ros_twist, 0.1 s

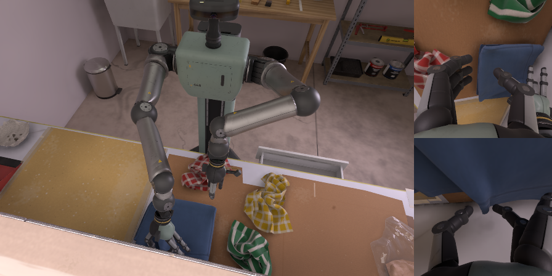R 811 -50 934, 50 -1 -87, 1 100 -1, 36, tips 0 -28 145, 23 101 130, 0 26 146, -23 102 129. L 561 107 1012, 26 0 -97, 97 -1 26, 39, tips 0 29 145, 23 -28 147, 0 -28 147, -23 -28 147. Base. Camera 1030 170 1979, -60 -12 -79, -20 98 1

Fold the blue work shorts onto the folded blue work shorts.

right_twist: {linear: {x: 0.004, y: 0.000, z: -0.003}, angular: {x: 0.00, y: 0.00, z: 0.00}}
right_gripper: {position: 0.036}
right_thumb: {thumb_x: 0.000, thumb_y: 0.000, thumb_z: 0.000}
right_index: {index_x: 0.000, index_y: 0.000, index_z: 0.000}
right_middle: {middle_x: 0.000, middle_y: 0.000, middle_z: 0.000}
right_ring: {ring_x: 0.000, ring_y: 0.000, ring_z: 0.000}
left_twist: {linear: {x: 0.000, y: 0.000, z: 0.000}, angular: {x: 0.00, y: 0.00, z: 0.00}}
left_gripper: {position: 0.040}
left_thumb: {thumb_x: 0.000, thumb_y: 0.000, thumb_z: 0.000}
left_index: {index_x: 0.000, index_y: 0.000, index_z: 0.000}
left_middle: {middle_x: 0.000, middle_y: 0.000, middle_z: 0.000}
left_ring: {ring_x: 0.000, ring_y: 0.000, ring_z: 0.000}
cmd_vel: {linear: {x: 0.000, y: 0.000}, angular: {z: 0.00}}
